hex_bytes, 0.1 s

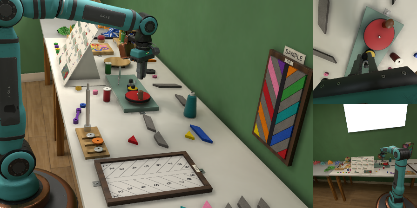R -17 577 1578, 0 100 1, -61 1 -79, 17. Base. Camera 690, 3 41 91, 100 -8 0

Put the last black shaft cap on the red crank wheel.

86488B84B8037F7821FFF800800800
